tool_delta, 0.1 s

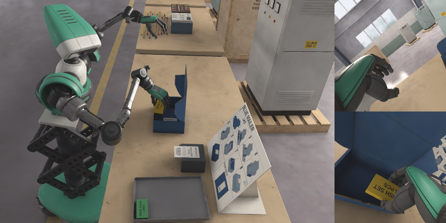R -5 886 1358, 3 99 14, 98 0 -18, 47, tips 16 16 125, 21 78 126, 4 79 125, -13 78 122, -27 78 109. L -21 633 1735, 56 82 -11, -81 57 15, 42, tips 15 -18 125, 21 -75 126, 4 -75 125, -12 -76 122, -28 -78 109. Base. Camera 1012, 2 56 83, 100 -4 0

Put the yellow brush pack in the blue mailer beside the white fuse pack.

R554500508501501492485t500514498i500493499m500496499r500497500l500500500 L500500500500500500499t500499500i500500500m500500500r500499500l500500500 B500500500
